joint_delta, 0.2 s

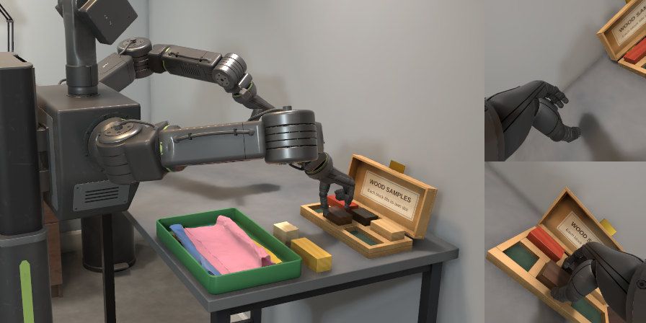R joints 107 46 -118 108 -128 57 -100, 582 -184 852, 9 -1 -100, 100 -3 9, 27, tips 12 12 104, 13 65 105, 5 37 58, -9 34 51, -18 33 47. L joints 111 40 -102 106 72 -71 68, 562 121 952, 0 0 -100, -100 5 0, 47, tips 13 -10 104, 18 -69 105, 3 -69 105, -11 -69 102, -24 -71 92. Torso joints 593. Base. Camera -332 -1399 1412, 46 84 -29, 88 -47 2

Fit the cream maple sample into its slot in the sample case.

R511502505502516506489499t500500500i500501500m500499504r500500502l500500501 L500500500500500500500501t500500500i500500500m500500499r500500500l500500500 B500500500
